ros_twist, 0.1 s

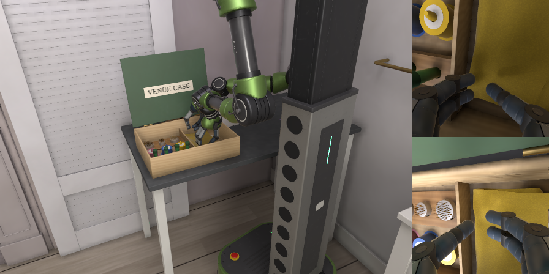R 456 139 75, 27 26 -93, -14 -94 -30, 15, tips 0 -16 145, 12 15 147, -12 15 147. L 302 178 54, 16 25 -96, -18 -95 -27, 14, tips 0 16 146, 12 -15 147, -12 -15 147. Base. Camera -668 861 715, 72 -51 -46, -60 -80 -4

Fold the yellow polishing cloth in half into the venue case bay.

right_twist: {linear: {x: -0.004, y: -0.038, z: 0.071}, angular: {x: -0.14, y: 0.14, z: -0.11}}
right_gripper: {position: 0.015}
right_thumb: {thumb_x: 0.000, thumb_y: 0.000, thumb_z: 0.000}
right_index: {index_x: 0.000, index_y: 0.000, index_z: 0.000}
right_middle: {middle_x: 0.000, middle_y: 0.000, middle_z: 0.000}
left_twist: {linear: {x: -0.011, y: -0.034, z: -0.006}, angular: {x: -0.24, y: 0.14, z: -0.01}}
left_gripper: {position: 0.014}
left_thumb: {thumb_x: 0.000, thumb_y: 0.000, thumb_z: 0.000}
left_index: {index_x: 0.000, index_y: 0.000, index_z: 0.000}
left_middle: {middle_x: 0.000, middle_y: 0.000, middle_z: 0.000}
cmd_vel: {linear: {x: 0.000, y: 0.000}, angular: {z: 0.00}}
